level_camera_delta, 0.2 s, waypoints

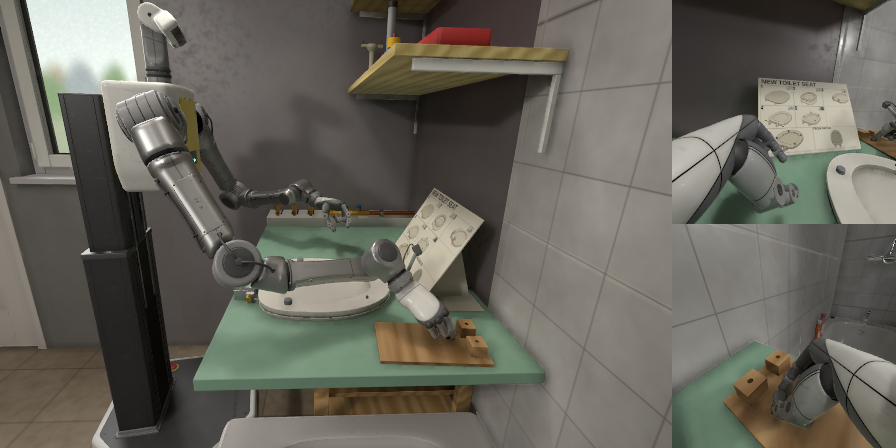R 274 476 693, 54 82 18, 32 0 -95, 7, tips 16 34 135, 17 66 136, 7 48 72, -11 45 63. L 24 380 1197, 27 71 -65, -96 27 -10, 21, tips 14 -26 134, 16 -77 135, 7 -47 80, -11 -43 71. Base. Camera 1281, 1 30 95, 100 -2 0

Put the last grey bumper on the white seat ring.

R500499500500500500493t501509497i501490497m500500498r500501498 L500500500t500501500i500500500m500500500r500500499 B500500500
